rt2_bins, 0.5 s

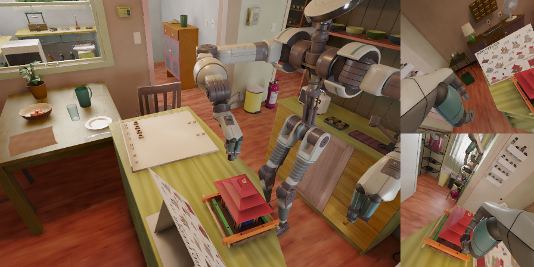R 660 201 245, 0 4 -100, 20 98 4, 8, tips 21 39 153, 23 79 155, 9 56 79. L 580 632 347, 0 0 -100, -98 -20 0, 15, tips 21 -33 153, 23 -83 155, 8 -54 93. Base. Camera 1108 766 822, -40 -72 -56, -88 47 2

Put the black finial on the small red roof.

0 142 213 149 127 127 130 255 128 128 128 128 128 128 128 128 128 128 128 128 128 128 128 224 128 128 128 128 128 128 128 128 128 128 128 128
